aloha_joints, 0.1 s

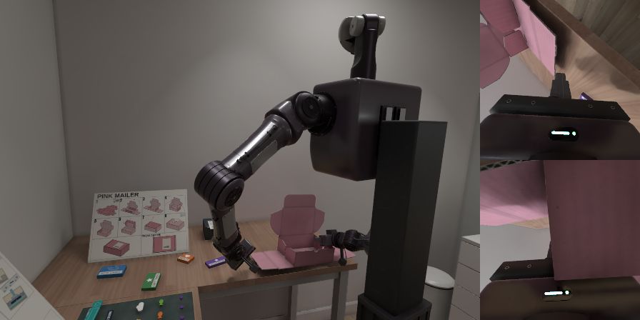R joints 9 30 -104 76 81 -29 57, 341 -163 58, 91 -5 -40, 10 99 9, 2. L joints -17 57 -41 91 -5 15 85, 340 224 56, 52 -61 -60, 7 73 -68, 0. Torso joints 931. Base. Camera -472 677 602, 88 -45 -15, -45 -89 2
[-0.288, 0.999, -0.718, 1.592, -0.084, 0.258, 1.476, 0.00, 0.166, 0.528, -1.818, 1.324, 1.410, -0.498, 0.994, 0.02, 0.931, 0.000, 0.000, 0.000]

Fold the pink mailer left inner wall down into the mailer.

[-0.252, 0.945, -0.741, 1.497, -0.096, 0.292, 1.442, 0.00, 0.136, 0.554, -1.772, 1.328, 1.371, -0.429, 1.078, 0.01, 0.931, 0.000, 0.000, 0.000]
